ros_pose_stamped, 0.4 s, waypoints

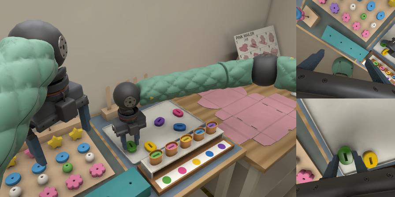R 892 -138 31, -1 0 -100, -49 -87 0, 38. L 858 125 273, 0 0 -100, 0 -100 0, 110. Camera 519 324 601, 45 -71 -54, -85 -53 -1
right_pose: {position: {x: 0.8919, y: -0.1377, z: 0.0307}, orientation: {x: 0.967, y: -0.254, z: -0.002, w: 0.001}}
right_gripper: {position: 0.0377}
left_pose: {position: {x: 0.8584, y: 0.1255, z: 0.2729}, orientation: {x: -1.000, y: -0.001, z: 0.001, w: 0.001}}
left_gripper: {position: 0.1100}

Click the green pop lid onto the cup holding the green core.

right_pose: {position: {x: 0.8750, y: -0.1324, z: 0.0726}, orientation: {x: 0.939, y: -0.344, z: 0.001, w: 0.000}}
right_gripper: {position: 0.0277}
left_pose: {position: {x: 0.8580, y: 0.1255, z: 0.2733}, orientation: {x: -1.000, y: -0.001, z: 0.001, w: 0.001}}
